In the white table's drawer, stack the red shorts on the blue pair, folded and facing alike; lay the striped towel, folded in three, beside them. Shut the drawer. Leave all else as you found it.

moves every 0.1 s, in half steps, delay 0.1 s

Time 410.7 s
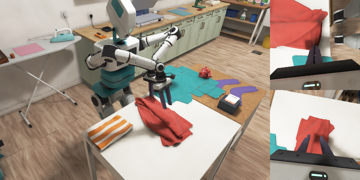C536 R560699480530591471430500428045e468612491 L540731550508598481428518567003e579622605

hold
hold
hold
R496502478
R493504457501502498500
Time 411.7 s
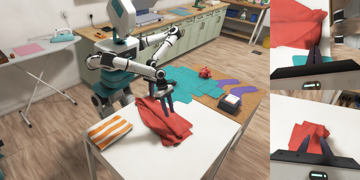C536 R560702464532589468430500429045e467620484 L540731550508598481428518567003e579622605

R488524440e488522482
R489526443498504499500e490522485
R486530444498504499500e489534478
R487532449499504498500e486536477
R487534451499504498500e486532482
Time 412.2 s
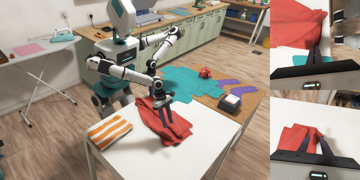C536 R556709448531589466427500432045e463628478 L540731550508598481428518567003e579621605

R490534456501504498500
R490538460503504497500
R489540464503504497500
R488542468503504497500
R491542475503502497500
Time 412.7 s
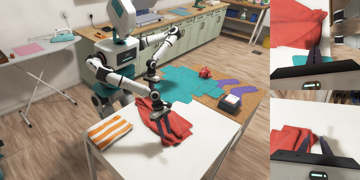C536 R553720437532589467424503435045e461637474 L540731550508598481428518567003e579622605

R494538478501502496500
R497522487
R497508495
R500500500500500500500
hold
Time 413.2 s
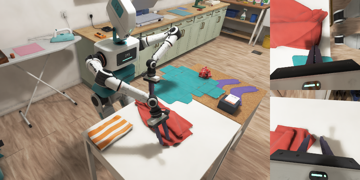C536 R552726433534588467424506436045e460642473 L540731550508598481428518567003e579622605

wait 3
R499508502
R499518502
R499526502
R499526502
R499524502
